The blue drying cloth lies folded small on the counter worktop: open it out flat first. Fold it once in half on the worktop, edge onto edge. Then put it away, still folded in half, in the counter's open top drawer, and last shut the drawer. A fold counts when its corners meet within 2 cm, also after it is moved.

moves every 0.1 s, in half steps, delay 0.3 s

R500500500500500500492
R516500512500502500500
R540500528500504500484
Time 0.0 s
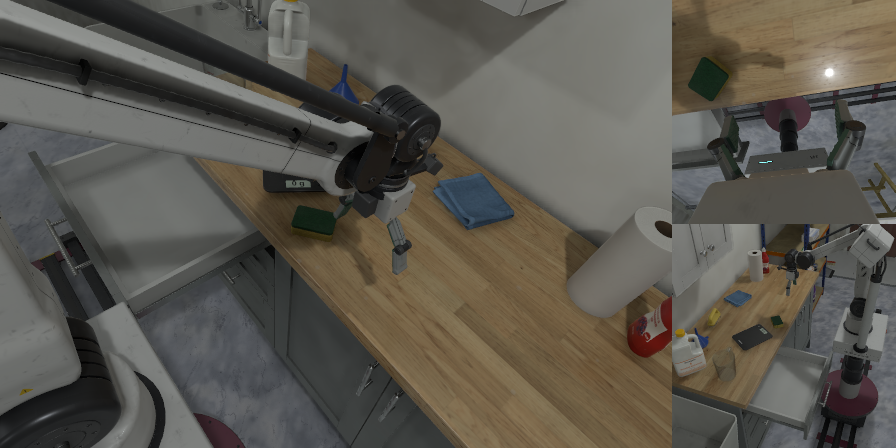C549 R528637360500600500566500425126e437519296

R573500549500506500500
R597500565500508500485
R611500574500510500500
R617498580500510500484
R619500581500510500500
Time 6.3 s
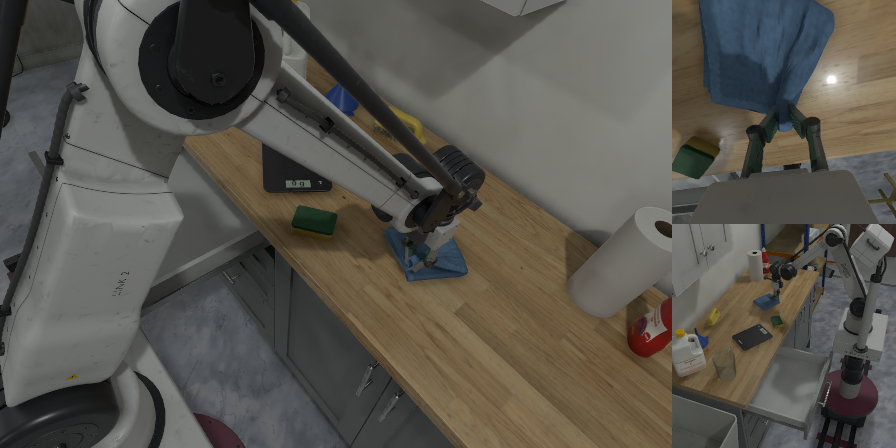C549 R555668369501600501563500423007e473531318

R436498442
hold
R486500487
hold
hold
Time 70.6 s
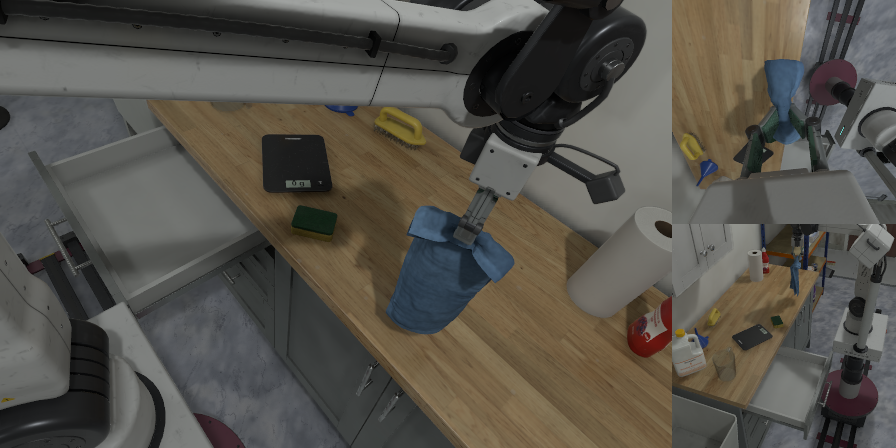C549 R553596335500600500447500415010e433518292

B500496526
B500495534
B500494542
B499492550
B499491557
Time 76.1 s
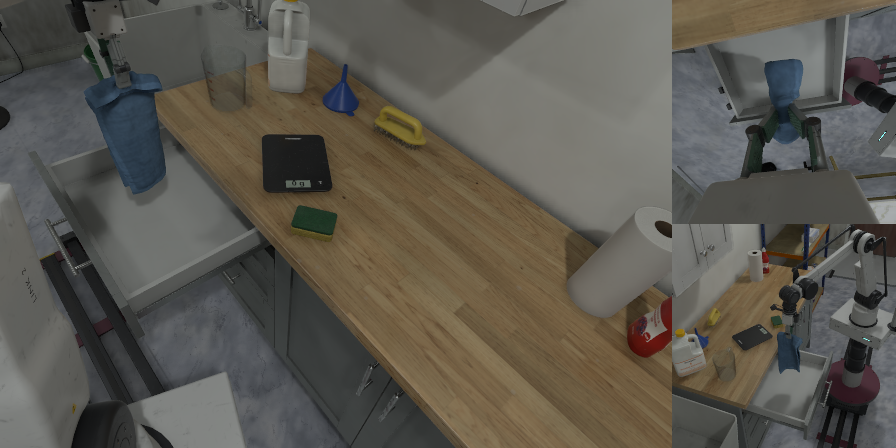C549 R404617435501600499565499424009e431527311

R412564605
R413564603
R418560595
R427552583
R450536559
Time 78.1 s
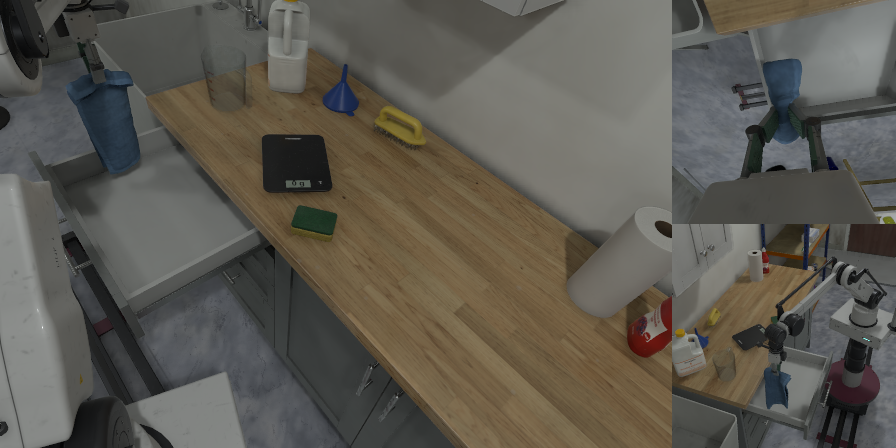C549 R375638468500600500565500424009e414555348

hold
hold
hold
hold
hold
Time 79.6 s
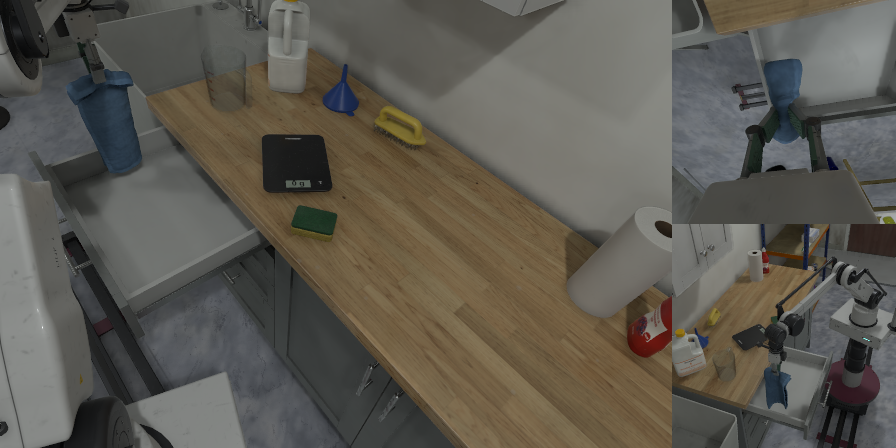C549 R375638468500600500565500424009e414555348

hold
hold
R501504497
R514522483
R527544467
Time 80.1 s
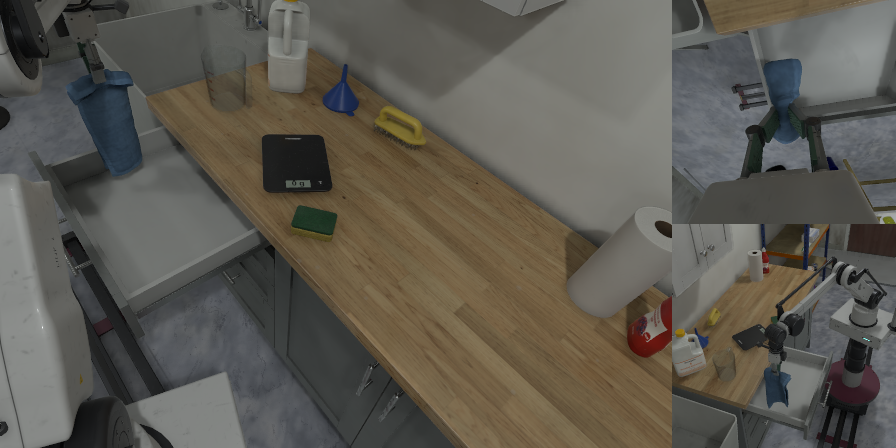C549 R375638468500600500565500424009e414555348

R546570447
R557588433
R563600424
R567604418
R568604417
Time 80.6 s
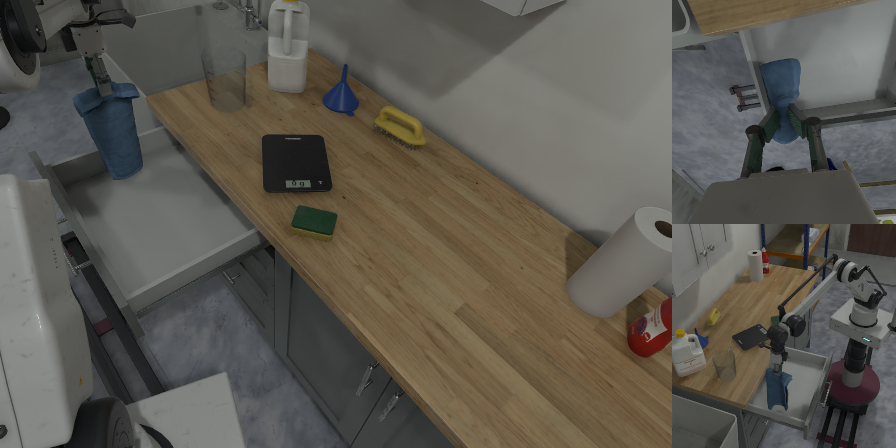C549 R381647462500600500565500424009e417551345

R572602415
R572602415
R571602413
R571600413
R571600413
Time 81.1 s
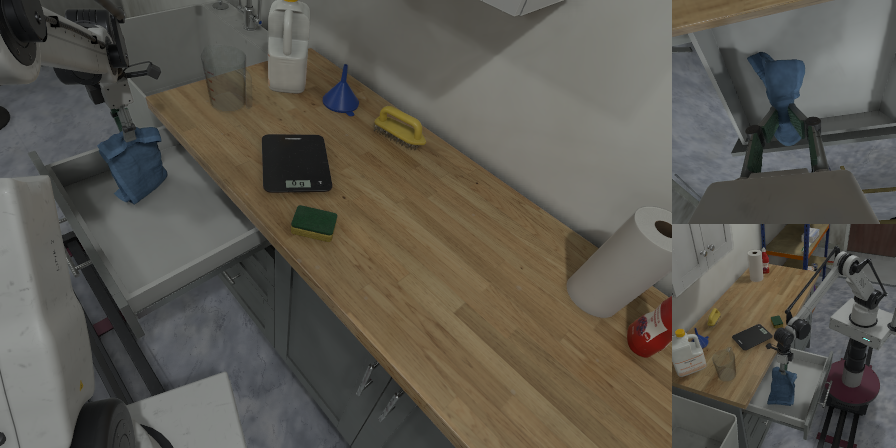C549 R394667446500600500565500424009e422545340

R572600415
R572600415
R572600415
R570600416
R568596420
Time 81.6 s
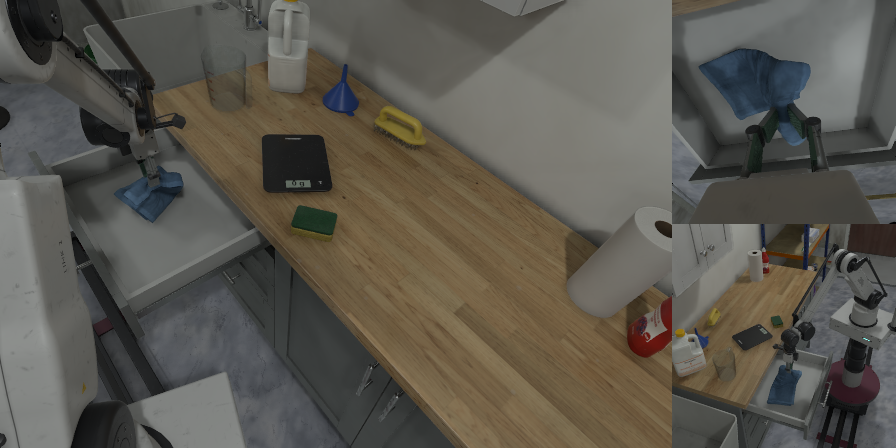C549 R407685431500600500565501424009e425545340

R561590428
R550582441
R537570455499500498518
R525550470
R513526482500500500529
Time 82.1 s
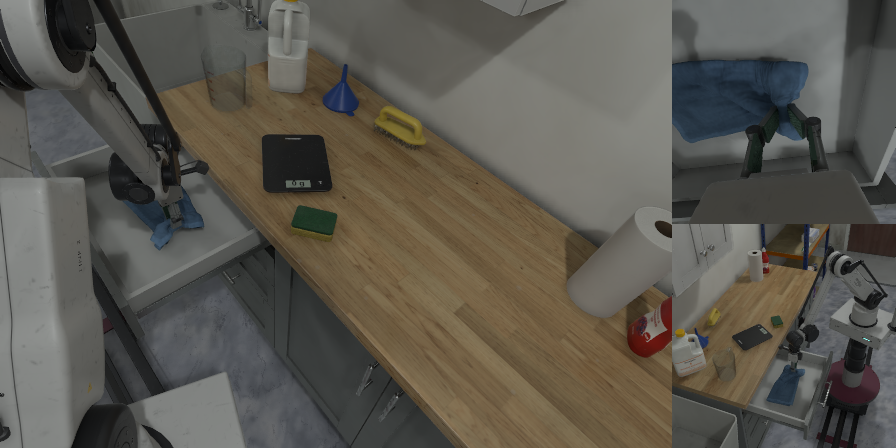C549 R420704416500600500565501424009e429549345

R508508489
R507492492498500501500
R509462488
R508430486499500498500
R485404490504500495500
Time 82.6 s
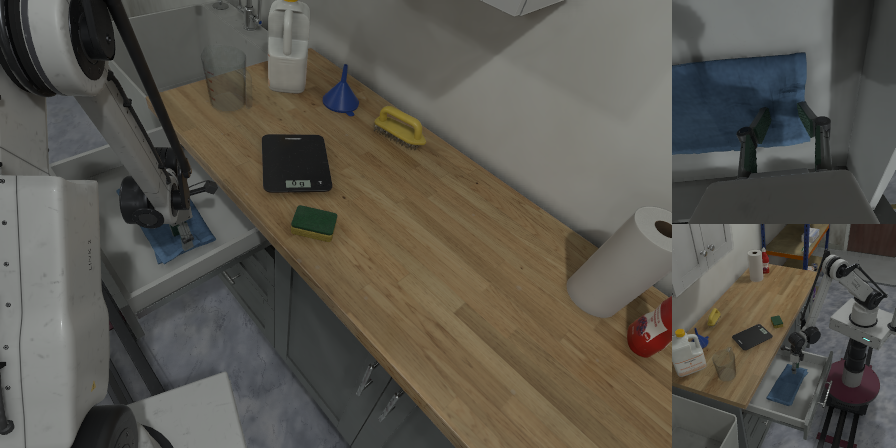C549 R425712411500600501565501424042e431553350

R457390501509500491500
R424392514513500486500
R402396524515500482500
R389400531516500480500
R384404534516500480500
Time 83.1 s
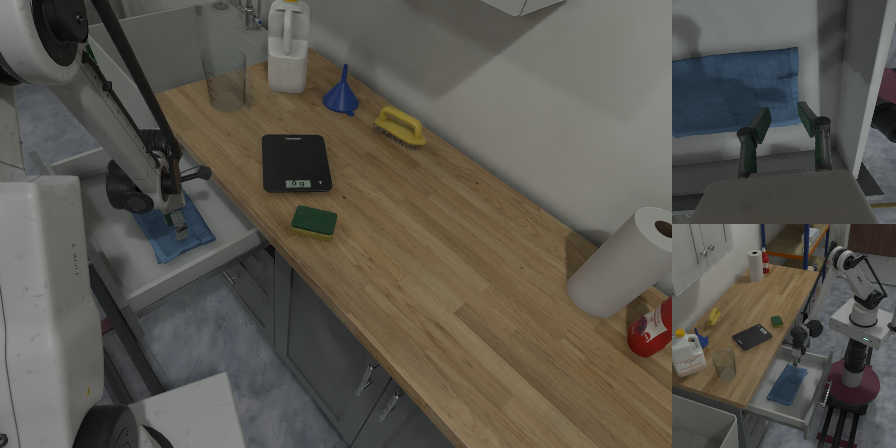C549 R422697409502600502565500424042e431544340

R384404534517500481500
R385406536517498481500
R392412532517498481500
R404422530515500485500
R434446520510500490500
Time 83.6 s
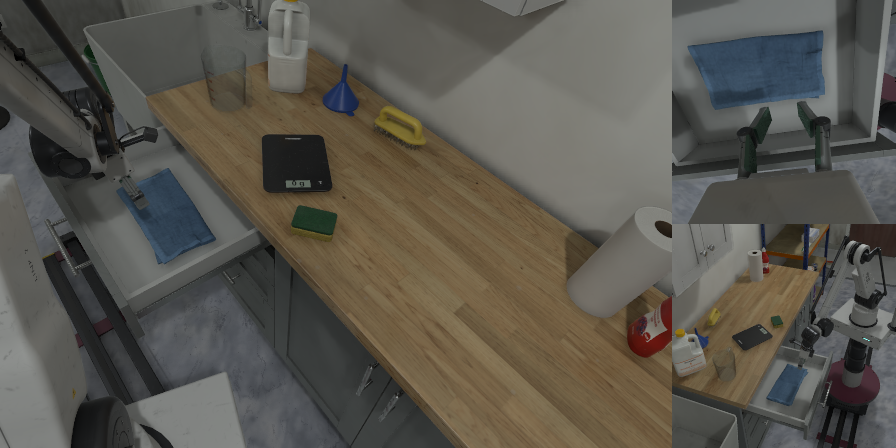C549 R401678415515598512565499424042e422535326

hold
R486488503504500498500
hold
hold
hold
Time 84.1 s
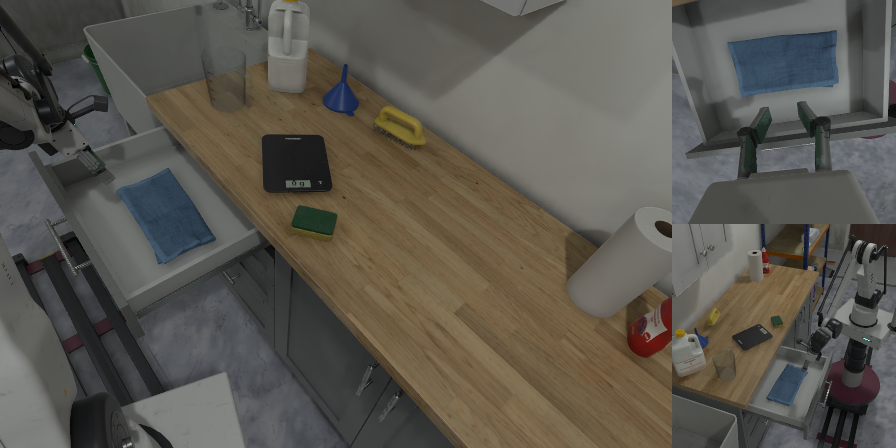C549 R387666419523595520565500424042e415533319

R514524488495500507500
R529550475489500513500
R549580460482500521500
R559596449476500527500
R564606442473500531500
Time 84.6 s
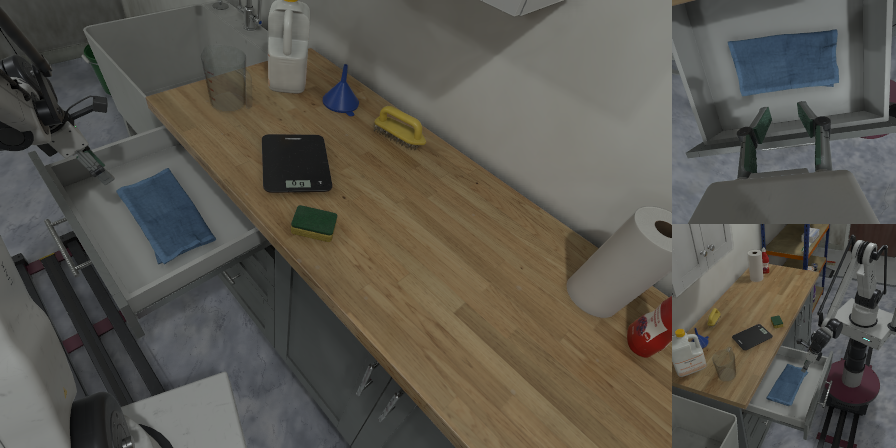C549 R387667418522596519565500424042e415533319

R566610441473500533500
R564614442474500532500
R559616445475500530500
R547618453
R534616463
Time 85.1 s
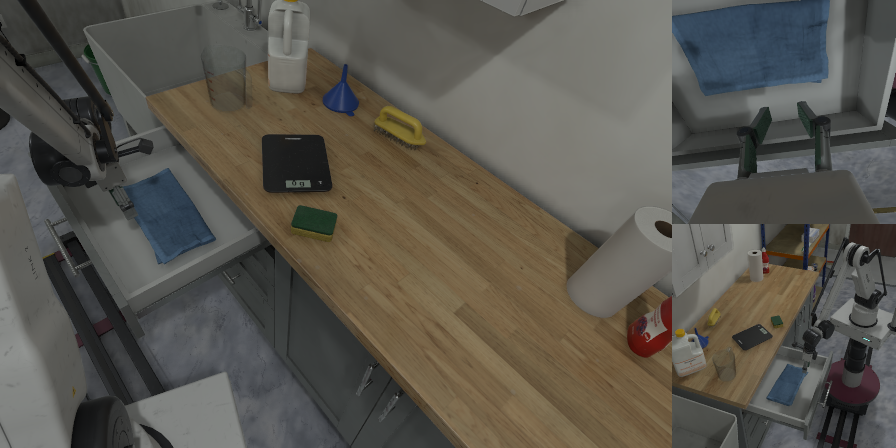C549 R399686409504600504565500424042e420537327

R520596473
R510574485496500502500
R505554493
R503540496
R502528499
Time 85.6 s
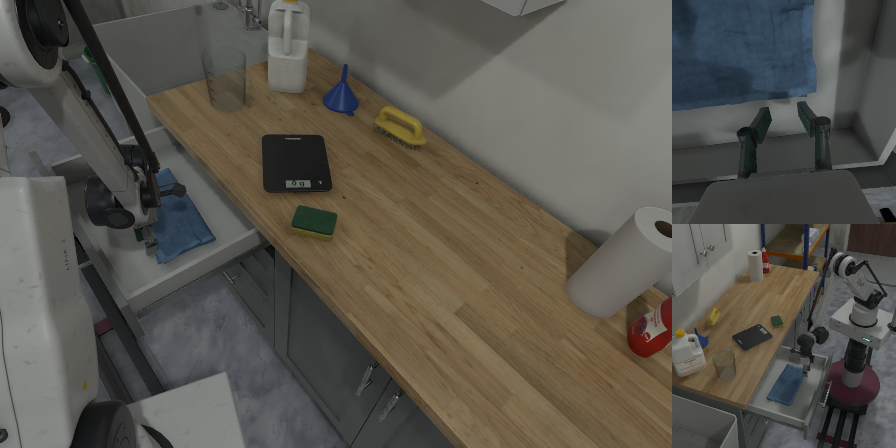C549 R407708401493600495565501424042e424548343

R500514500
hold
R498506501500500500497
R498504501500500500508
R498504501501500502510
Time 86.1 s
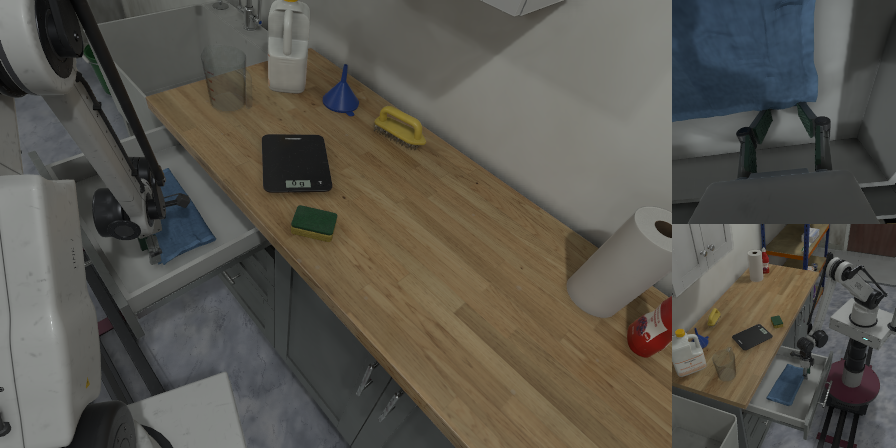C549 R407714400493600494565500424041e423554349

hold
R500504500501500502490
R500502500500500500490
hold
hold
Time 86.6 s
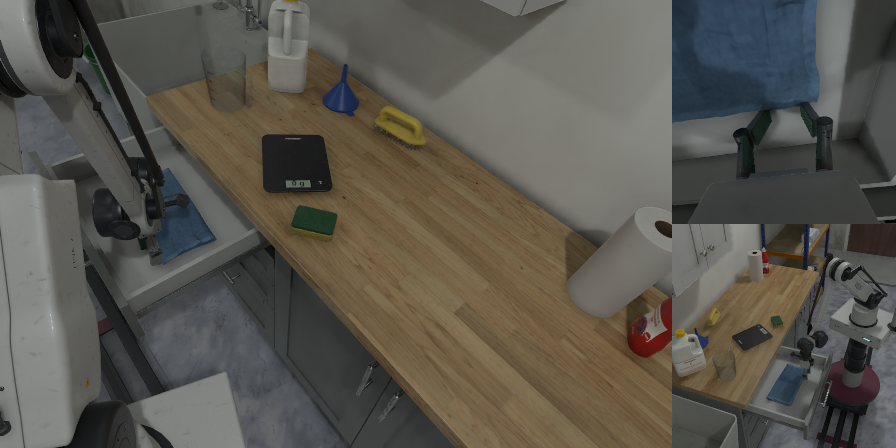C549 R407714400493600494565500424049e423554349

hold
R497492499
R492486498503500501491
R492494498
R494506497
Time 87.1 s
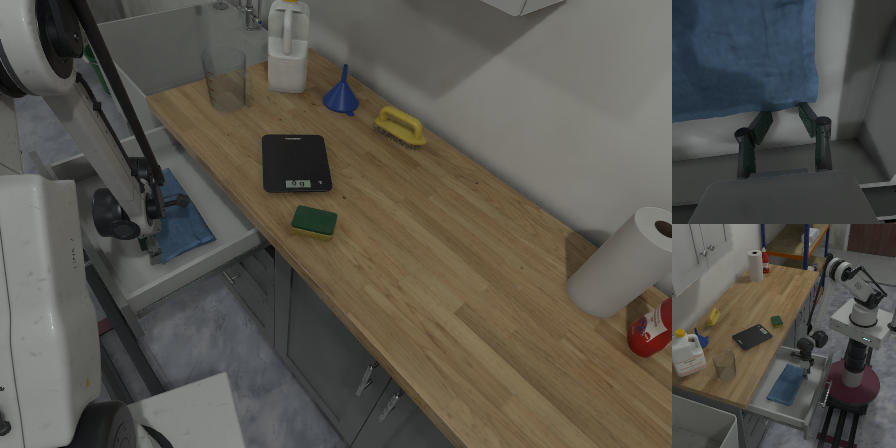C549 R407714400494600493565499424040e423554349

R497512499
hold
hold
hold
R500502500500500500503
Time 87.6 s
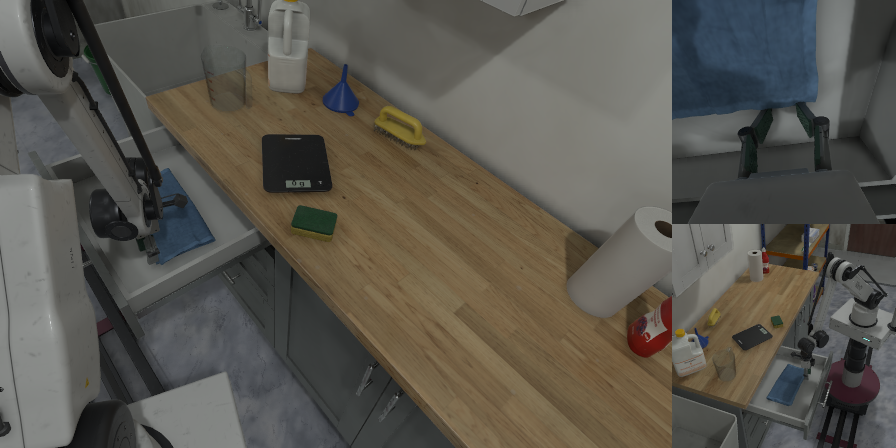C549 R406714400494600494565500424038e422553349

hold
hold
hold
R503502496
R507502492
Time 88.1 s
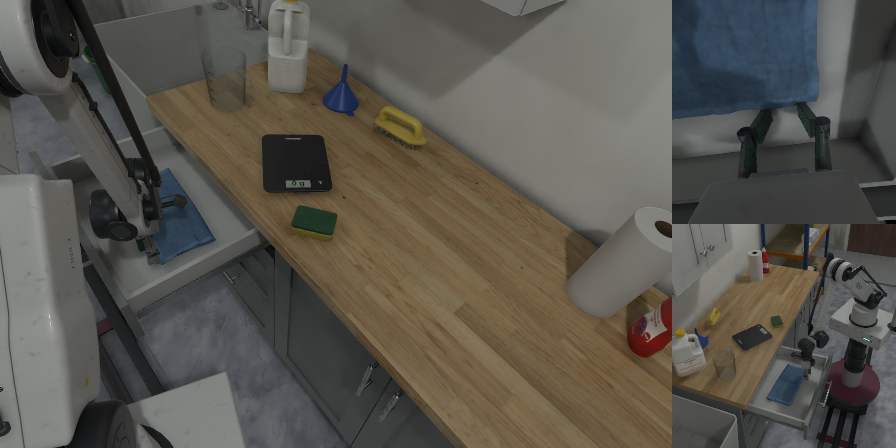C549 R406714400494600494565500424040e422554349

R510502490
R513500486
R513500486
R511498487
R508486489
R503472494
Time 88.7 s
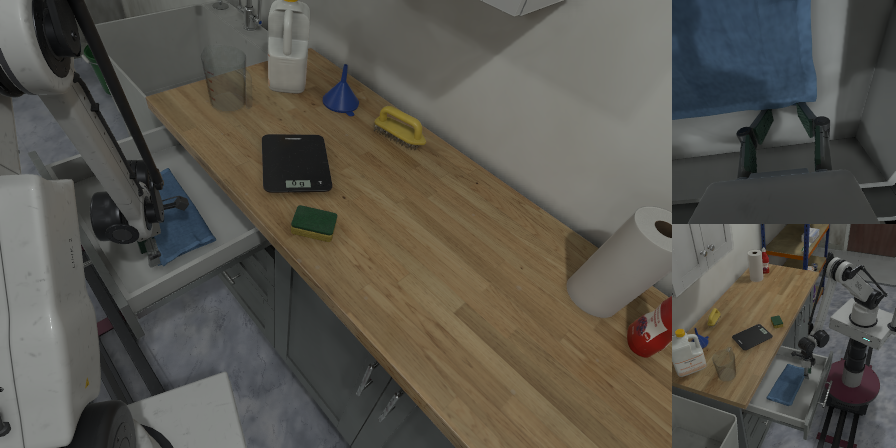C549 R408714398494600494565500424040e423553349

R497458499
R492448507502500499500
R483436519504500495500
R475426530507500492500
R471424534509500491500
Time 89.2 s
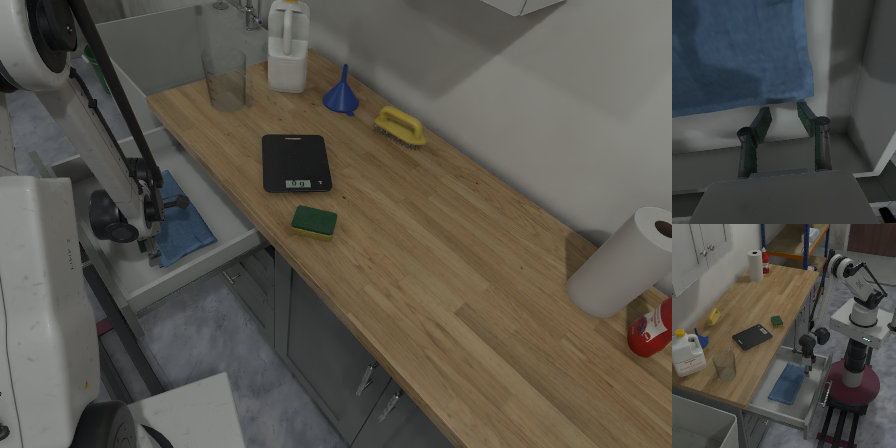C549 R408709397494600495565500424041e424549344

R473430533509500491500
R480452522
R489474513504500495500
hold
hold
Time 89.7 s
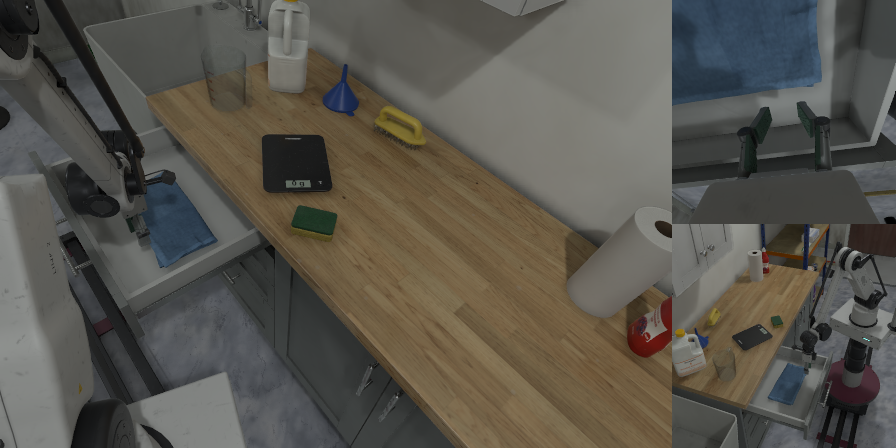C549 R404695402499600499565500424041e422541334

hold
hold
R527510495500500500497
R556522490500500500491
R591536482
R612546480
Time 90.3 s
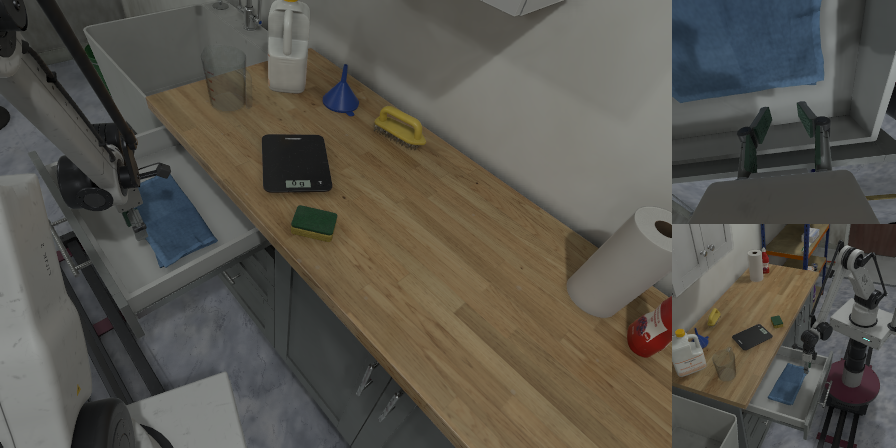C549 R403694403500600500565500424041e422540333

R608556480
R591564482
R560562488
R533554493
R515546499
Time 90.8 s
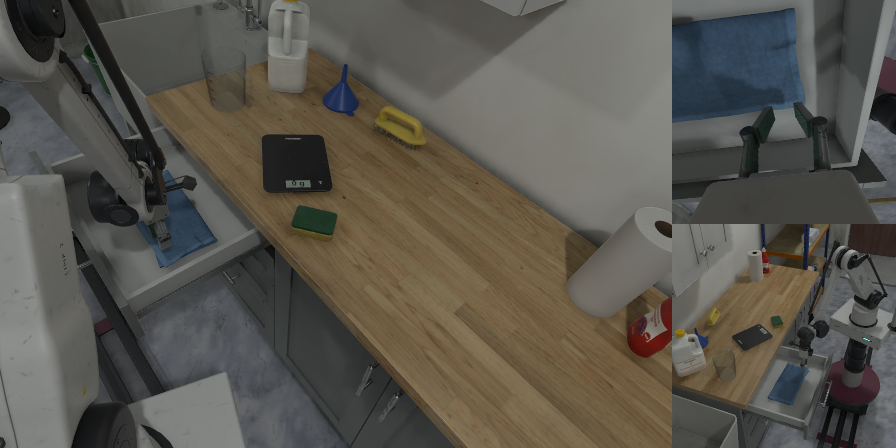C549 R419701401500600500565500424032e429543338

R506540499
R503530501
hold
hold
hold
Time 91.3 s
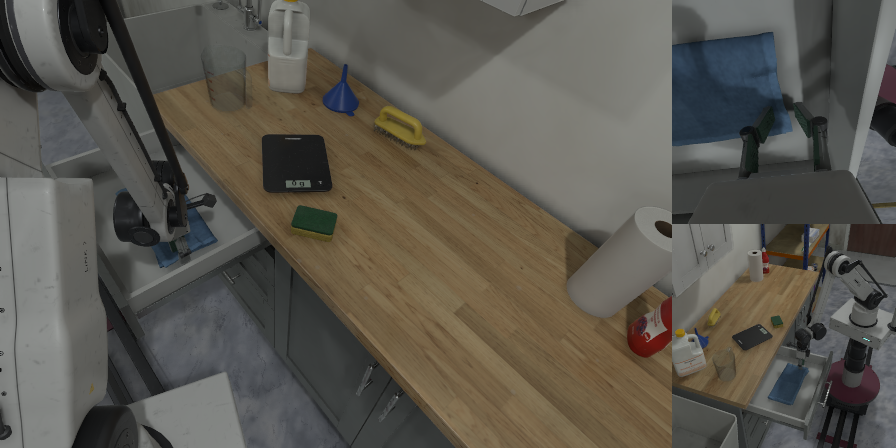C549 R426712399500600500565500424032e432551348

hold
R500500500
hold
R500498500
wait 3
R500500500500500500476
hold
hold
